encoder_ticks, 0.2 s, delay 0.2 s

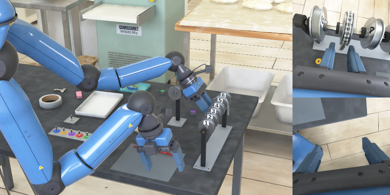R joints -5 8 121 0 -112 133, 501 -176 119, 29 3 -96, 77 -61 21, 94. L joints 0 40 61 24 -70 140, 770 131 108, 49 -39 -78, -61 -79 0, 30. Torso joints 671. Base. Camera 172 -1281 890, 22 88 -43, 97 -26 -3
1987,2141,3424,2049,772,3556,94,2050,2502,2738,2324,1250,3639,30,671,0,0,2048

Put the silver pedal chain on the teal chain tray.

1987,2141,3423,2049,772,3556,94,2049,2504,2730,2324,1257,3637,0,671,0,0,2048
